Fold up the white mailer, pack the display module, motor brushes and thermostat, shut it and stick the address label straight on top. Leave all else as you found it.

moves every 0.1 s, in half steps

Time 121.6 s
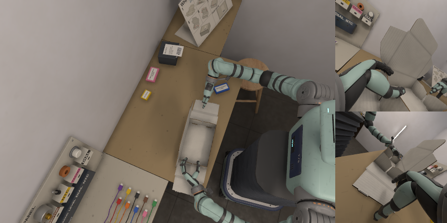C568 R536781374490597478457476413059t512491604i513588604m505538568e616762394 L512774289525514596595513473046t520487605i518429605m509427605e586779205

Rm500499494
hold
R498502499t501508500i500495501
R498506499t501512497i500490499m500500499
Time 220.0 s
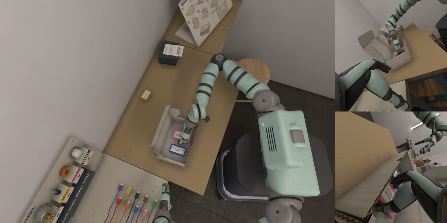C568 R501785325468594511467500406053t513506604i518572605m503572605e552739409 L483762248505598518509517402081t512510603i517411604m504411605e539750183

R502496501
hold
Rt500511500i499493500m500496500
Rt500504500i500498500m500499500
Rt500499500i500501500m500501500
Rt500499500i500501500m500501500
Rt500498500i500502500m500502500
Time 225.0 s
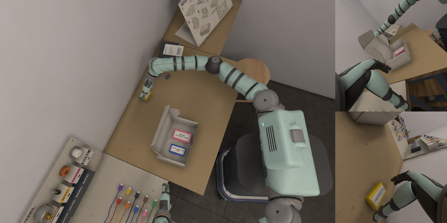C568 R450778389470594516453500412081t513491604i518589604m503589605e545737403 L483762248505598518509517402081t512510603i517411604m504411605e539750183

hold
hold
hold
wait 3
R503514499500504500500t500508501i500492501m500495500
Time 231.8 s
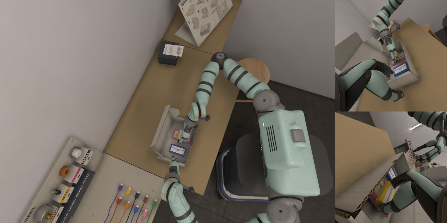C568 R501782325468594511467500406055t513505605i518572605m503573605e552737409 L493762279501600505504505400048t513489604i518429605m504428605e528747198

Li500505500m500505500
Lt500497500i500505500m500505500
Rt501508500i500495500m500498500 L503498502t500497500i500505500m500505500
Rt500501500i500499500m500499500 L505502510t500496500i500505500m500505500
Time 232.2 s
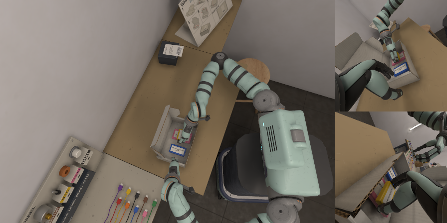C568 R501782325468594511467500406055t513505605i518572605m503573605e552737409 L493762279501600505504505400038t513486604i518435605m504434605e528747198

Rt500499500i500501500m500501500 L507504516i500505500m500505500
R503496499t500499500i500502500m500502500 L508502519t500496500i500505500m500505500
R503490499t500498500i500502500m500503500 L508502519t500496500i500505500m500505500
R503476499t500498500i500503500m500503500 L508502519t500496500i500505500m500505500
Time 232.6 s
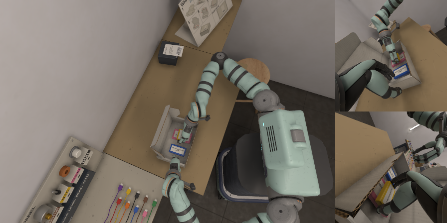C568 R501781325468594511467500406060t513503605i518574605m503575605e552736409 L494763283501600505504505400028t513482604i518441605m504440605e527748200

R505456499t500497500i500503500m500503500 L508502519t500496500i500505500m500505500
R516428500t500498500i500504500m500503500 L508504519t500496500i500505500m500505500
R521422501 L507502516t500496500i500506500m500505500
R513452501 Lt500496500i500506500m500505500
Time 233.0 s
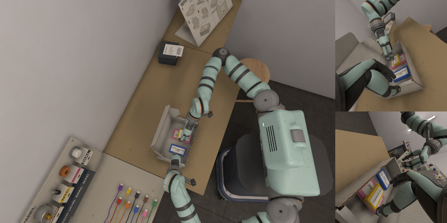C568 R503770325468594511467500406065t513500605i518578605m503579605e553729410 L495765287501600505504505400020t513478605i518446606m504445605e526749203

Lt500496500i500506500m500505500
Lt500495500i500506500m500505500
Lt500495500i500506500m500505500
Lt500495500i500506500m500505500
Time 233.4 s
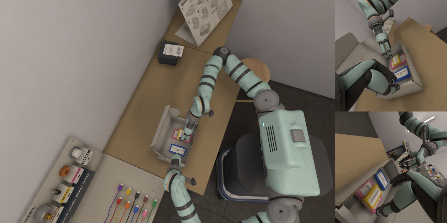C568 R504767325468594511467500406066t513500605i518579605m503579605e554728410 L495765288501600505504505400007t513472605i518454606m504452605e526749203

Lt500495500m500505500
R504496498 Lt500495500m500505500
Lt500495500
Lt500496500i500501500m500501500
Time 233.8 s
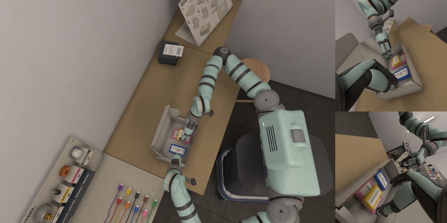C568 R504767325468594511467500406066t513500605i518579605m503579605e554728410 L495764288501600505504505400000t513467605i518457606m504458606e526749203

Lt500495498i500504498m500502499
Lt501492497i499507498m500503499
Lt501493498i499505499m500502499
Lt501495498i499502499
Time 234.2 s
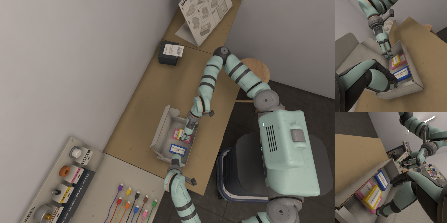C568 R504767325468594511467500406066t513500605i518579605m503579605e554728410 L495764288501600505504505400000t512466604i518459605m504459605e526749203

R504480498492510502500t500505500i500494500m500494500 L503500499t501496499i500502499
R503452495476526504500t500510500i500489500m500489500 L503504499
R504434493467536508500t500511500i500488500m500488500 L503506499
R505430491463540508500t500511500i500488500m500488500 L503506499
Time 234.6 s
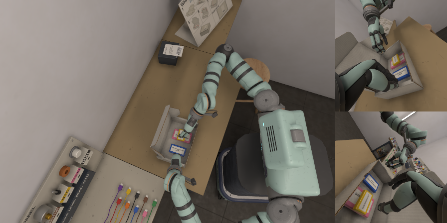C568 R504757324465594500449481416047t513509605i518568605m503569605e557725412 L495766288500600505504505400000t512467605i518460605m504459605e526749203

R504430493463542508500t500510500i500493500m500490500 L503508499i500500499
R500430496463542508500t500509500i500495500m500495500 L501510498t501496499
R497426498463540508500t500503500i500496500m500496500 L501508498
R490424505463540508500t500503500 L503506499t500496498
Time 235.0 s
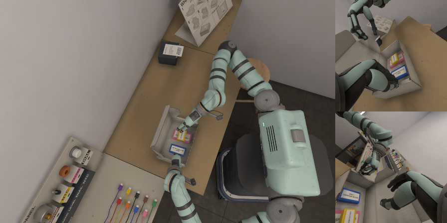C568 R503741323458590486428458444031t513517605i518561605m503561605e560722413 L495768288501600505504505400000t512467605i518460605m504459605e527751203

R485422510463542508500t500503499i500497499m500497499 L503506499
R481420512463542508500t500502500i500499500m500499500 L501506498
R476424513463542508500 L501506498
R470428515462542510500 L503504499
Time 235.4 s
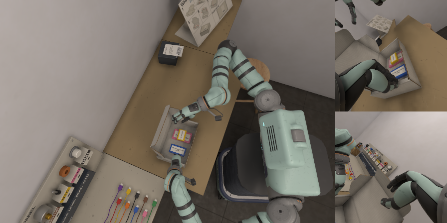C568 R498724326448582476419443484028t513519605i518559605m503560605e558718412 L495770288500600505504505400000t512467604i518460605m504460604e527752203

R459448517467538508500 L503506499
R445476521473530507500 L502506497
R452494518481520505500 L502506497t501494498i500501499
R476498509 Lt502489497i500504499m500501500
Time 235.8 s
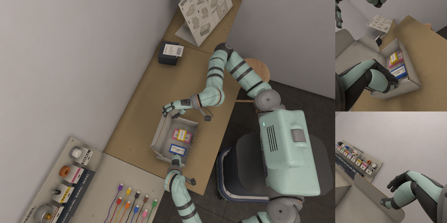C568 R487720330440575473421440510028t513519605i518559605m503560605e554720409 L495770288500600505504505400000t512467604i518461605m504460603e527752203

Lt502488496i499505498m500502500
hold
Lt502488496i498508497
hold
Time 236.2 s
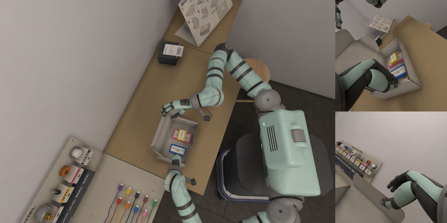C568 R487719330440575473421440510028t513519605i518559605m503560605e554720409 L495770288500600505504505400000t512466604i517460605m504460604e527752203

hold
R500498496 Li500505498
hold
hold
hold
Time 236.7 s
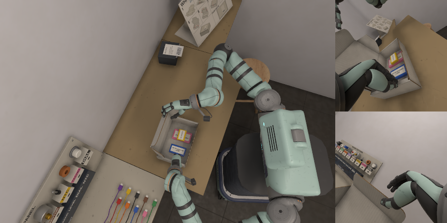C568 R487720330440575473421440510028t513519605i518559605m503560605e553720409 L495770288500600505504505400000t511466604i517461604m504460604e527752203

R491510492 L502508497
R479524488
R479524488 Li500508497
R486518489 Lm500502500
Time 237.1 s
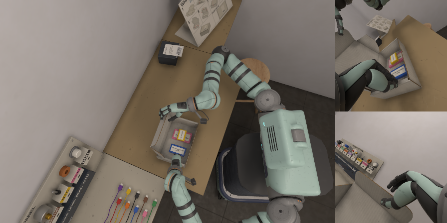C568 R484724328440575473421440510028t513519605i518559605m503560605e551723407 L495770288500600506504506400000t511466604i517461604m504461603e527753203

R492508493
hold
hold
Rt500503500i500497500m500497500 Lt503485494i499508496m500503499
Rt500506500i500495500m500495500 Lt504477490i498514493m500506498
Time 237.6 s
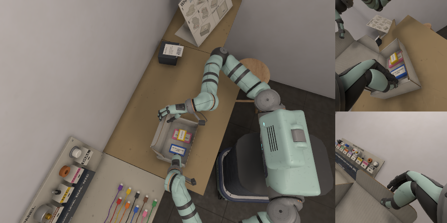C568 R483725328440575473421440510027t513520605i518559605m503559605e550724406 L495770288500600506504506400000t511466604i518462604m504461603e527753203

Ri500495500 Lt505471485i496517490m501508496
Rt500505500i500495500m500495500 Li496515491
Rt500505500i500495500m500495500 Li496517490m502506497
Rt500505500i500495500m500495500
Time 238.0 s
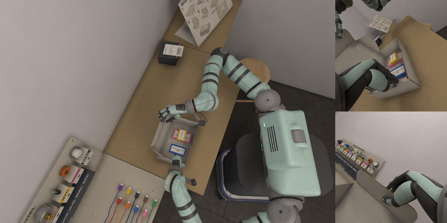C568 R483725327440575473421440510016t513525605i518554605m503554605e550724406 L495770287500600505504505400000t510463604i518461604m503462603e527753203

Rt500505500i500494500m500495500
Rt500505500i500494500m500495500
Rt500505500i500494500m500495500
Rt500506500i500494500m500495500
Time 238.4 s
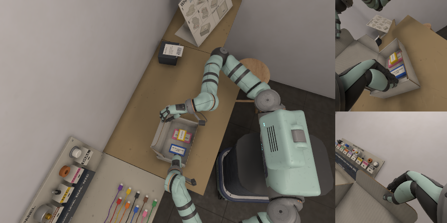C568 R483725327440575473421440510003t513531605i518547606m503547605e550724406 L495770288500600505504505400000t510463604i518461604m503462603e527753203

R503500499501502503500t500503500i500498500m500495500e501498503
R508514498502502515500t500511495i499492496m500497498
R511530497503500525500t502521490i498484492m501495496
R503536499504500528500t503528484i498479488m501493494
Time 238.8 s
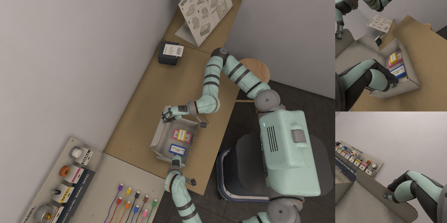C568 R484727327434570474426434510000t514534605i518546606m503544605e550727407 L495770288500600505504505400000t510463604i518461604m503462603e527753203

R491538504503500525500t502526486m501492495
R482540506504500521500
R477538507503500518500
R476538509502500515500i498480490
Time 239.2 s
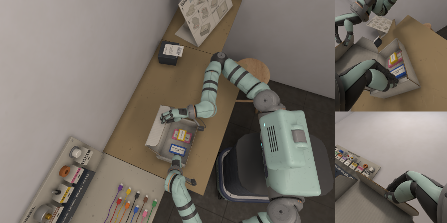C568 R480734328420556476441419508000t513535604i518545605m504547604e551737408 L495770288500600506504505400000t510463604i518461604m503462603e527753203

R473538510502500513500
R474540508503498511500
R479540508502498508500m500487495e503524499
R488528504500500504500
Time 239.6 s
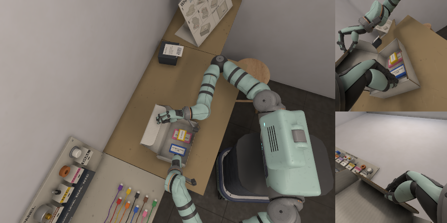C568 R475740330414546477451413506000t512535604i519546606m504549605e552743408 L495770288500600505504505400000t510463604i518461604m503462603e527753203

Rt504525487m500487495
R500510500
Rm501484493
hold
